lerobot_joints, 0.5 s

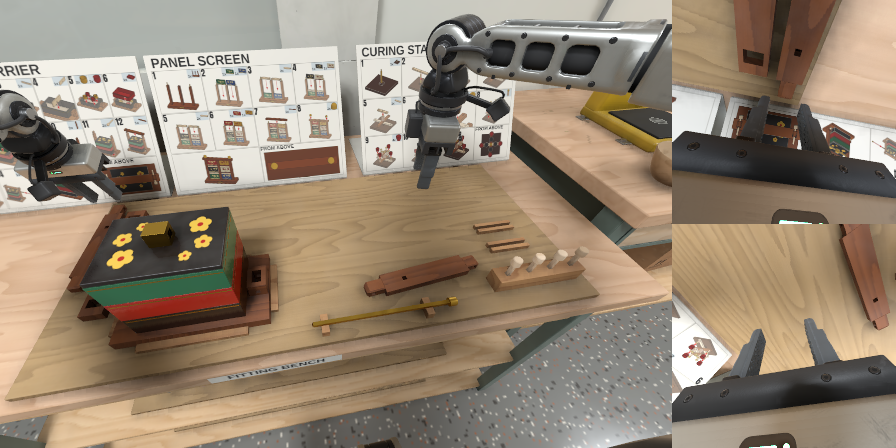R joints 101 42 -105 81 -81 84 -38, 522 -249 134, 0 0 -100, -97 25 0, 50. L joints 89 39 -101 46 -84 63 6, 641 379 73, 30 -1 -95, 2 100 -1, 36. Torso joints 373. Base. Head -10 46. Camera 119 -14 447, 68 -12 -72, -17 -98 0
{"right_j1.pos": 101.2, "right_j2.pos": 42.0, "right_j3.pos": -104.6, "right_j4.pos": 80.7, "right_j5.pos": -80.7, "right_j6.pos": 84.3, "right_j7.pos": -38.0, "right_grip.pos": 45, "left_j1.pos": 88.6, "left_j2.pos": 39.1, "left_j3.pos": -101.4, "left_j4.pos": 46.1, "left_j5.pos": -83.5, "left_j6.pos": 62.8, "left_j7.pos": 5.9, "left_grip.pos": 33, "t1.pos": 373.3, "forward.pos": 0.0, "left.pos": 0.0, "turn_left.pos": 0.0, "pan.pos": -10.0, "tilt.pos": 46.0}

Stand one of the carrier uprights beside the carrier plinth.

{"right_j1.pos": 101.2, "right_j2.pos": 42.0, "right_j3.pos": -104.6, "right_j4.pos": 80.7, "right_j5.pos": -80.7, "right_j6.pos": 84.4, "right_j7.pos": -38.0, "right_grip.pos": 45, "left_j1.pos": 86.8, "left_j2.pos": 38.0, "left_j3.pos": -101.1, "left_j4.pos": 43.9, "left_j5.pos": -83.4, "left_j6.pos": 61.2, "left_j7.pos": 4.8, "left_grip.pos": 33, "t1.pos": 373.3, "forward.pos": 0.0, "left.pos": 0.1, "turn_left.pos": 0.0, "pan.pos": -10.1, "tilt.pos": 46.0}
